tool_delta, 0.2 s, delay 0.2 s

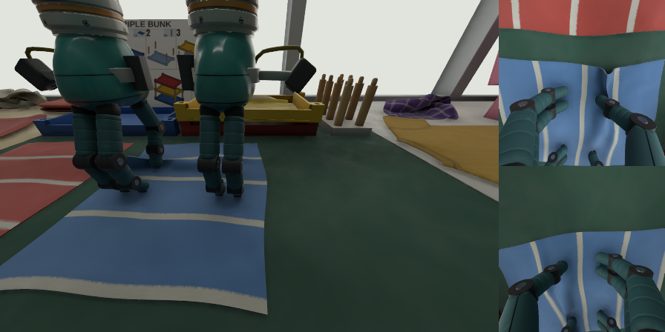R -23 126 187, -1 100 -2, -9 -2 -100, 40, tips 0 -30 146, 12 27 147, -12 27 147. L -147 127 194, 0 100 -2, 5 2 100, 39, tips 0 29 145, 12 -27 147, -12 -27 146. Base. Head 0 32. Camera 144, 0 53 85, 100 0 0

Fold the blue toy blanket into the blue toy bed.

R501500502499500500492t500502500i500498499m500498499 L499499501501500500493t500498500i500502500m500502500 B500500500
